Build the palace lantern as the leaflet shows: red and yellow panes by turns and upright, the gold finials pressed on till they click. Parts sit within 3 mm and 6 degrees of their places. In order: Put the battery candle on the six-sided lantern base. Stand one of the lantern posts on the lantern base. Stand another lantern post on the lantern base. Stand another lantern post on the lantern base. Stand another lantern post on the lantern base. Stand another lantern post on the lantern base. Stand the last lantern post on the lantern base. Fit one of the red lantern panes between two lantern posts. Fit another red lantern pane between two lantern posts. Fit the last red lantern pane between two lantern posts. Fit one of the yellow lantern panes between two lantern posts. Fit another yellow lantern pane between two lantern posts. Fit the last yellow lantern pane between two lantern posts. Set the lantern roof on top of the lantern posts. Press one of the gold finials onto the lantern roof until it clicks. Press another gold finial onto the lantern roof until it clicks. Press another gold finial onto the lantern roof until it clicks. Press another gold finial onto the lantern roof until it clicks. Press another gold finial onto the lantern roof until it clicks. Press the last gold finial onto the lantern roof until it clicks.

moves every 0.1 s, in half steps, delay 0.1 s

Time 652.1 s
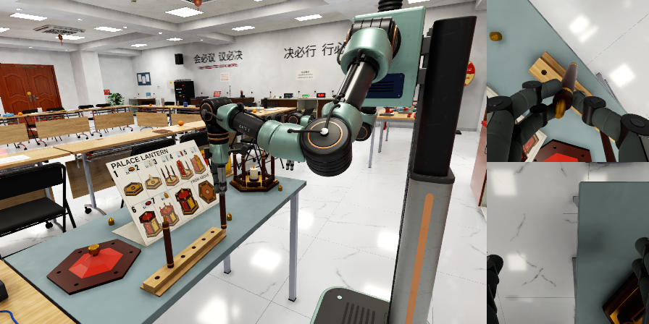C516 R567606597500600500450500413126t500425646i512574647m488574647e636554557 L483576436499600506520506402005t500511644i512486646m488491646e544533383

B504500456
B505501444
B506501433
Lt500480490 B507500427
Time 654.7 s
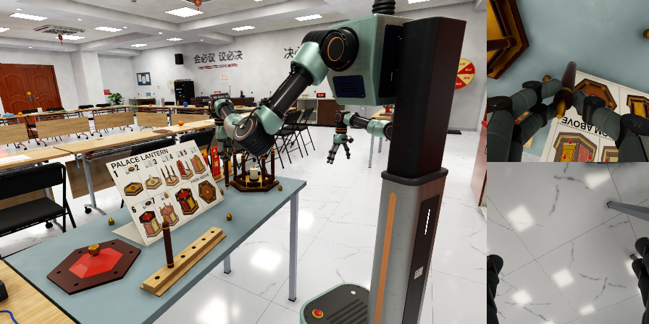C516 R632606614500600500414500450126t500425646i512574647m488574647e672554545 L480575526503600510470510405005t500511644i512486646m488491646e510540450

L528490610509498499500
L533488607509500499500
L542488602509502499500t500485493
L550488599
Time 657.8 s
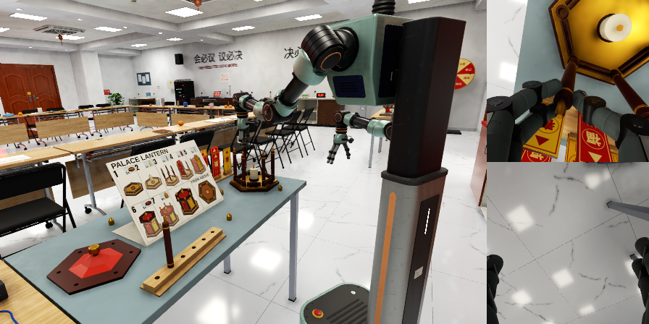C516 R633606614500600500414500450126t500425646i512574647m488574647e672554545 L500578595502600509468510406005t500511645i512486646m488491646e535528518

L501510498
L501514498
L501520496
L500526496
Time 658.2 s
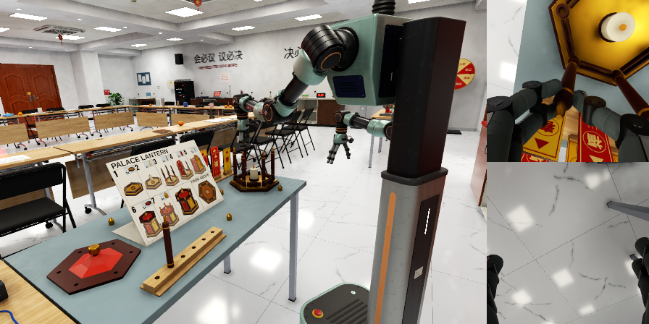C516 R633606614500600500414500450126t500425646i512574647m488574647e672554545 L500579595502600510468510406005t500511644i512486646m488491646e535528519

L500528494t500484493i500518492m500510496
Lt500482492i500520491m500511496
L500518496t500481491i500521490m500510496
hold
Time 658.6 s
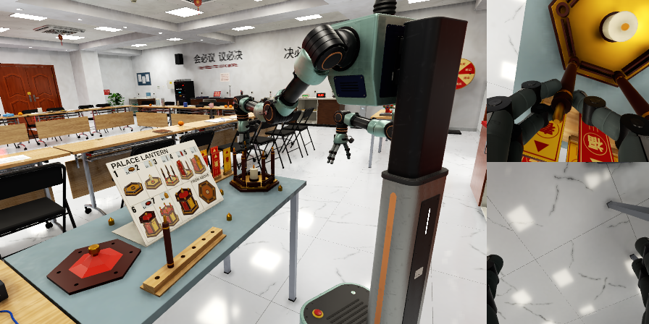C516 R633606614500600500414500450126t500425646i512574647m488574647e672554545 L500581595501599511468510406004t500511644i512486645m488493645e535528518

Lt500482491i500520491m500509496
L500516494
L500506494i500522490
L500496494
L500484496
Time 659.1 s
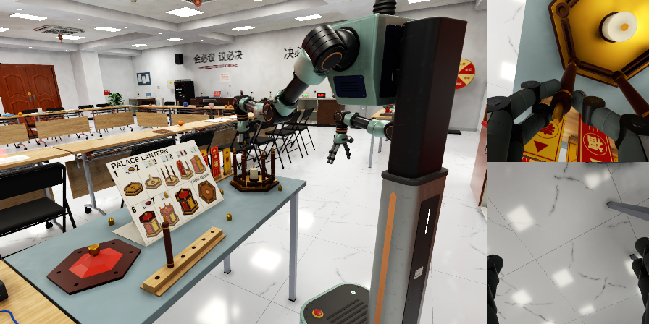C516 R633606614500600500414500450126t500425646i512574647m488574647e672554545 L500581595502599510468510406004t500510644i512485645m488493645e535527519

L501476496
L501478496
hold
hold
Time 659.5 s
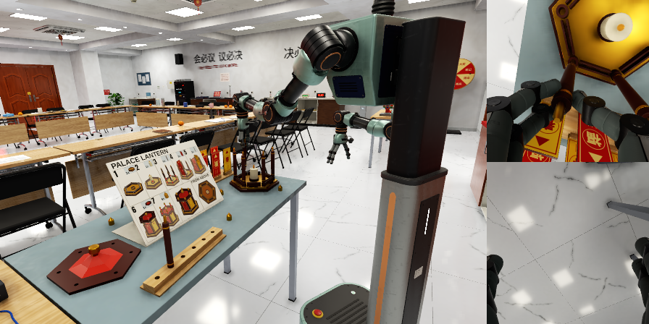C516 R633606614500600500414500450126t500425646i512574647m488574647e672554545 L500578595502600510468510406004t500510644i512486645m488493645e535528518

L501498498
Lm500508497
L499502497499500497500
L499504497497500497500
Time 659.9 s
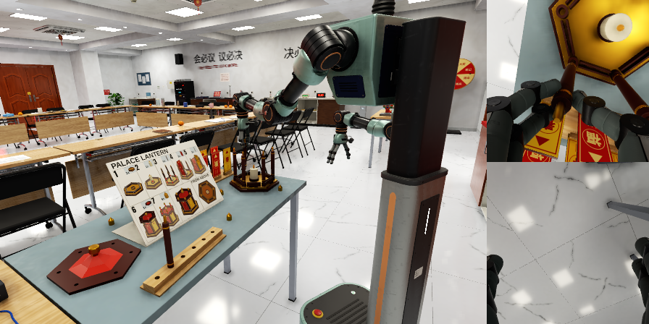C516 R633606614500600500414500450126t500425646i512574647m488574647e672554545 L500578595502600509468510406004t500510644i512486645m488493645e535528518

L497508497497500497500
L499508497t500483492i500520491m500507497
hold
L501500498
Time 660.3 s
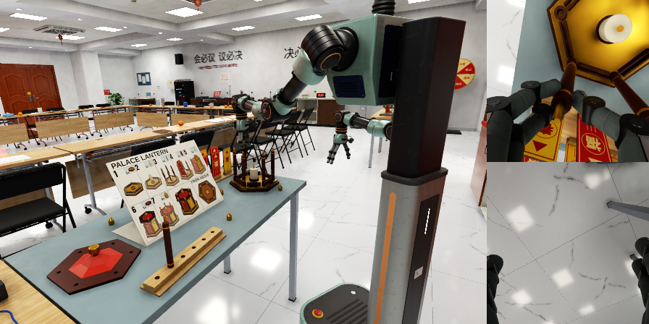C516 R633606614500600500414500450126t500425646i512574647m488574647e672554545 L500579595504600508469509405004t500510644i512486645m488493645e534526519

Lt500484492i500518492m500506497
Lt500485493m500505498
hold
Lt500486493
L501498496503500499500i500517493m500504498
L501502496
L500504496i500518492
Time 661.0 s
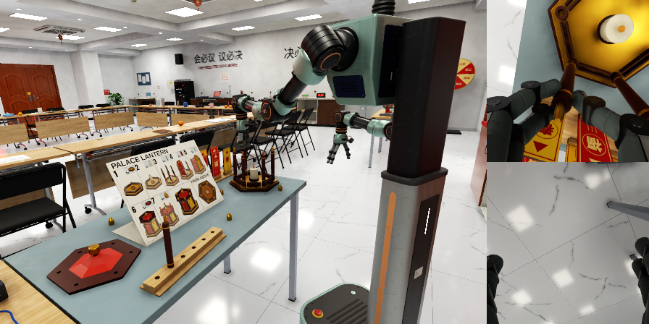C516 R633606614500600500414500450126t500425646i512574647m488574647e672554545 L500580595504600509469510406004t500511644i512485645m488493645e534526519

L500506496
L500506496
L501506496
L501506498i500519491
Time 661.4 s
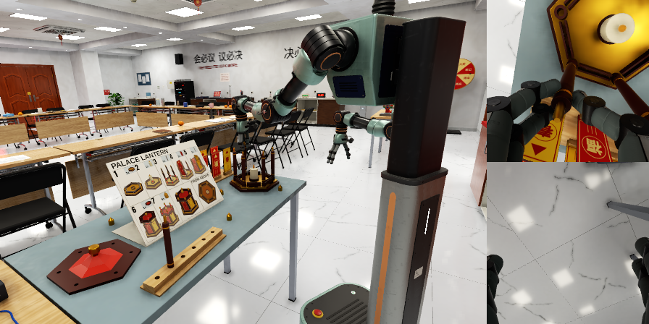C516 R633606614500600500414500450126t500425646i512574647m488574647e672554545 L500581595504600509469510406004t500511644i512485645m488493645e534527519

hold
hold
hold
L501502496
L501508496
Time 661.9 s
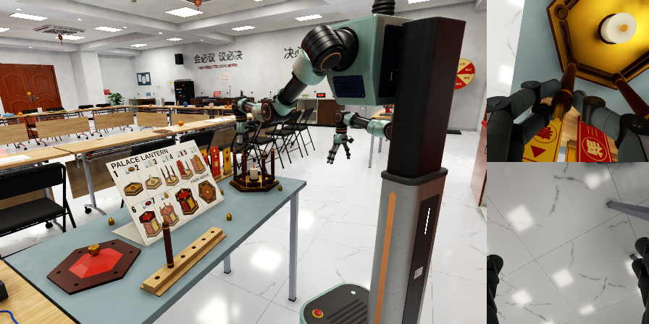C516 R633606614500600500414500450126t500425646i512574647m488574647e672554545 L500582595504600509469510406004t500511644i512485645m488493645e534527519

L501510496
L501508498
L501504498
hold
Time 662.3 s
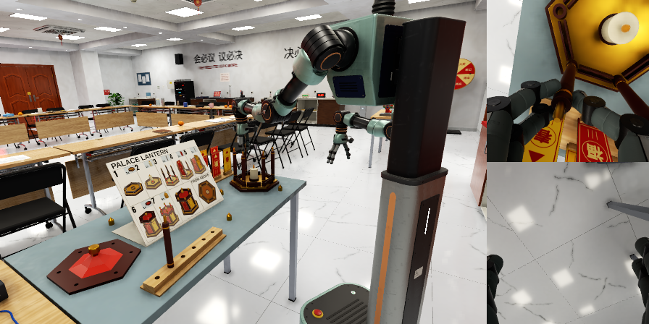C516 R633606614500600500414500450126t500425646i512574647m488574647e672554545 L500585595504600509469510406004t500511644i512485645m488493645e534527519

hold
Lt500492497i500510496m500502499
Lt500499500i500501500m500501500
L501496496t500502500i500499500m500498500
Lt500503500i500498500m500497500
Lt500504500i500497500m500496500
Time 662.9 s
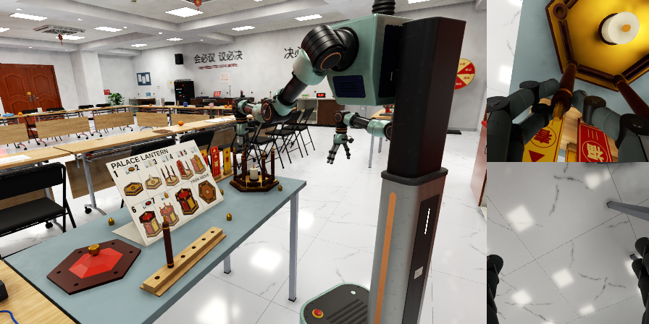C516 R633606614500600500414500450126t500425646i512574647m488574647e672554545 L500584595504600509469510406007t500512645i512483646m488492646e534527519

L499494497t500509500i500492500m500487501
L499476497t500510500i500490500m500486501
L499454497i500494500
L501440498i500500501m500495500
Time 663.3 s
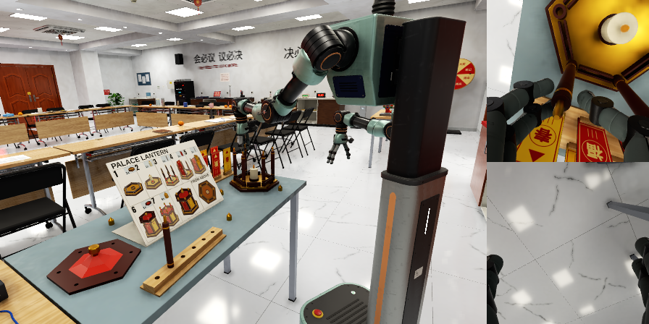C516 R633606614500600500414500450126t500425646i512574647m488574647e672554545 L500583595504600509469510406023t500520645i512477646m488482646e534527519

L500438496i500503500
L491450486
L475462471t500500501
L456476448501500498500
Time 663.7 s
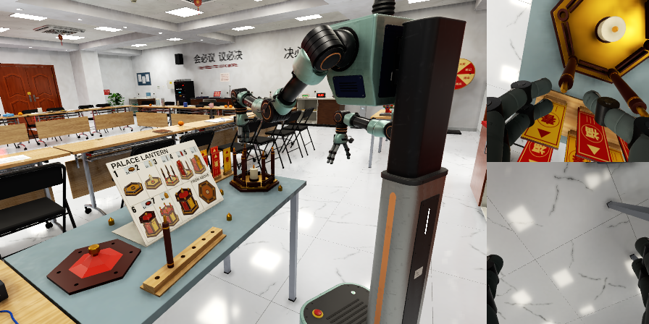C516 R633606614500600500414500450126t500425646i512574647m488574647e672554545 L499571594504600509469510406030t500524645i512476646m488478646e533526519

L441484430
L433496418499500497500
L433504414
L438512416500500500500
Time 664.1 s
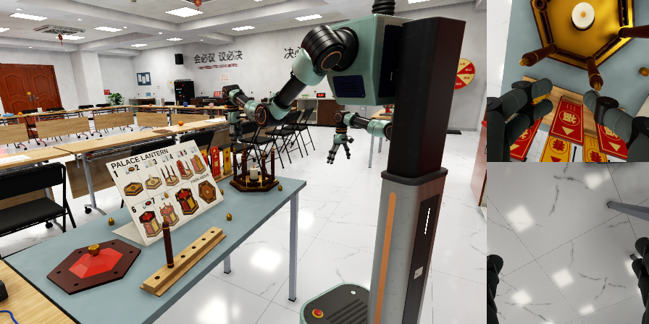C516 R633606614500600500414500450126t500425646i512574647m488574647e672554545 L490568584505599509469511406030t500524646i512477646m488478646e526531511

L443516420499500502500
L456516436499500502500
L471512454
L486506475
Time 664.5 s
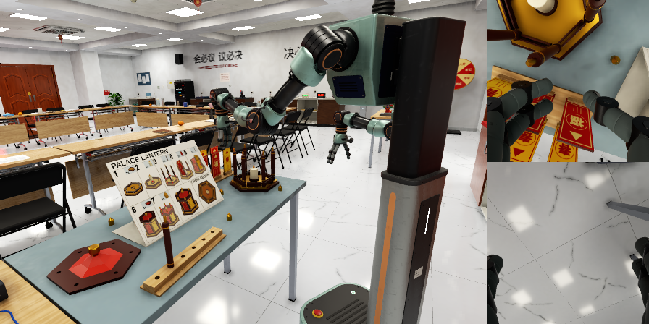C516 R633606614500600500414500450126t500425646i512574647m488574647e672554545 L477571566505599509469510406029t500524646i512477646m488478646e518535498

hold
hold
hold
hold
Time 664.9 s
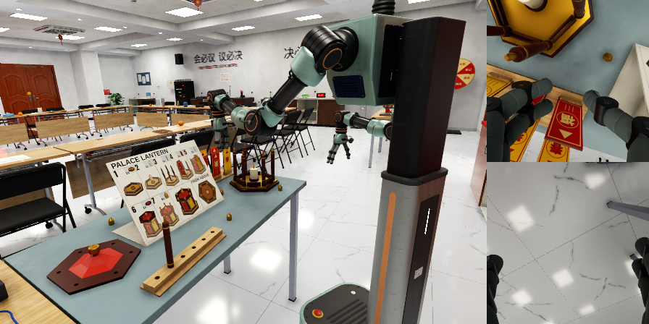C516 R633606614500600500414500450126t500425646i512574647m488574647e672554545 L475572563505600509469510406029t500524646i512477646m488478646e517536495

hold
hold
L503498499
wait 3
B500500503
B499499513
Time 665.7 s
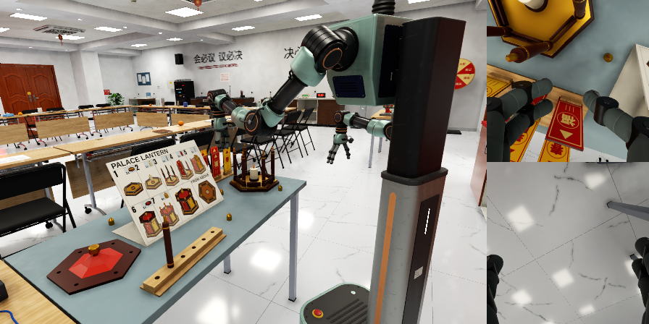C516 R633606614500600500414500450126t500425646i512574647m488574647e672554545 L475572563505600509469510405029t500524646i512477646m488478646e517536496

B498497528
B497496544
B496495557
B496494566
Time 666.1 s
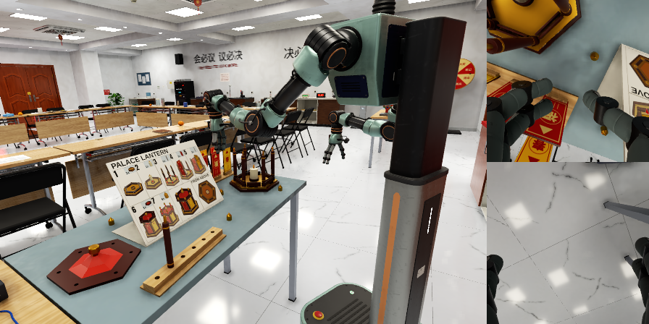C516 R626606614500600500416500445126t500425646i512574647m488574647e669554548 L472572556504600509474510404029t500524646i512477646m488478646e517536488

B495493573
B495492576
B495492577
B496493574
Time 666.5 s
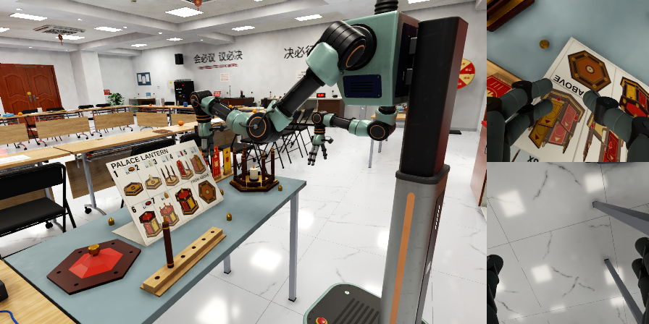C516 R600606612500600500430500428126t500425646i512574647m488574647e656554556 L461572521502600510495510401029t500524646i512477646m488478646e520536467

B496494566
B496495558
B497496544
B498498530
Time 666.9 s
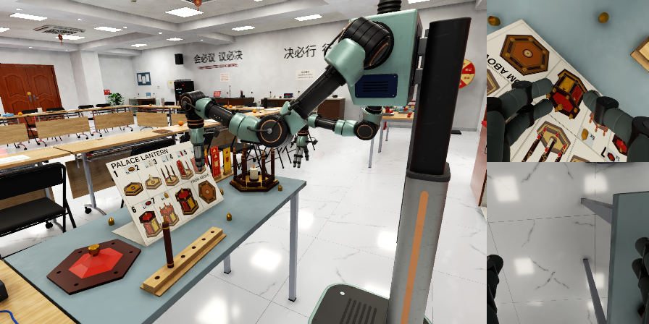C516 R577606605500600500445500416126t500425646i512574647m488574647e643554561 L459572489500599510514510402029t500524646i512477646m488478646e527536448

B499499515
hold
hold
L498498478t500502499i500498500m500497500 B500500500
